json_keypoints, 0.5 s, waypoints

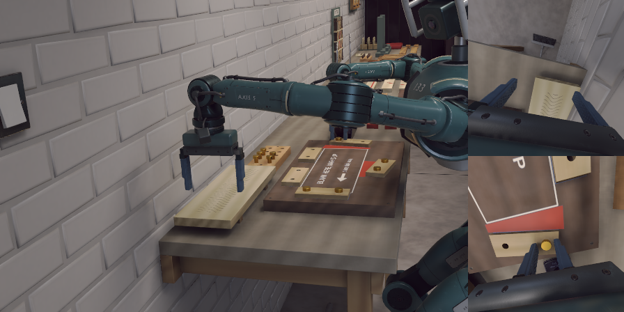R 374 -327 56, 1 -2 -100, 100 -1 1, 32. L 546 407 126, 0 -1 -100, 100 0 0, 110. Base. Camera 114 1540 523, 31 -91 -27, -95 -30 -6
{"right": {"points": [372.5, -324.8, 176.3, 347.7, -326.4, 56.1, 399.3, -326.9, 56.5]}, "left": {"points": [545.9, 408.1, 246.0, 610.6, 406.8, 125.7, 480.6, 406.7, 126.2]}, "base": [0.0, 0.0, 0.000]}

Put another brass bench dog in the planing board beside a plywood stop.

{"right": {"points": [420.7, -294.1, 209.3, 395.9, -295.6, 89.1, 447.5, -296.2, 89.5]}, "left": {"points": [546.0, 408.0, 246.1, 610.7, 406.7, 125.9, 480.7, 406.6, 126.3]}, "base": [0.1, -0.1, 0.000]}
